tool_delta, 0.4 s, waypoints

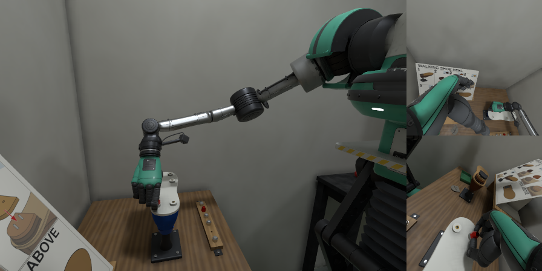R -126 327 490, 1 100 1, 15 1 -99, 6, tips 17 32 106, 18 62 108, 6 43 73, -10 40 65, -21 39 59. L -38 -151 228, -13 68 72, 85 -29 43, 96, tips 15 12 123, 21 -106 124, 4 -106 125, -13 -107 122, -28 -104 102. Base. Camera 494, 1 24 97, 100 -2 0

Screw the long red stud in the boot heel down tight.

R502498500500501591494t501507497i501492497m500500496r500500496l500500496 L500501500500500500500 B500500500
